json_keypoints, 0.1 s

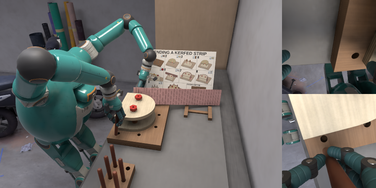R 350 -113 139, 2 9 -100, 98 -19 1, 4, tips 0 -12 144, 12 6 146, -12 12 147. L 358 232 90, -29 -24 -93, 7 -97 23, 109, tips 0 63 146, 12 -63 147, -12 -63 147. Base. Camera 675 -774 739, -24 81 -53, 97 25 -6
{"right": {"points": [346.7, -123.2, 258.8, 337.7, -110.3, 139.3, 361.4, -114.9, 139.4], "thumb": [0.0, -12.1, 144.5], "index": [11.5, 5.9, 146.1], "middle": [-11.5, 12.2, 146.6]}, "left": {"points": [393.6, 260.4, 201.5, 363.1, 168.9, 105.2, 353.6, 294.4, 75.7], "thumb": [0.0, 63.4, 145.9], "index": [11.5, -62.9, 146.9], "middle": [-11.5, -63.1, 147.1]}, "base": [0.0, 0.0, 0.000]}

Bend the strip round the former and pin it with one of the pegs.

{"right": {"points": [373.6, -150.3, 258.6, 367.2, -135.4, 139.3, 387.2, -135.4, 139.9], "thumb": [0.0, -7.1, 142.5], "index": [11.5, 6.0, 145.8], "middle": [-11.5, 2.2, 142.7]}, "left": {"points": [397.4, 254.5, 206.8, 363.2, 168.0, 106.8, 355.2, 296.1, 83.7], "thumb": [0.0, 63.8, 145.0], "index": [11.5, -62.5, 146.8], "middle": [-11.5, -63.2, 147.0]}, "base": [0.0, -0.2, 0.000]}
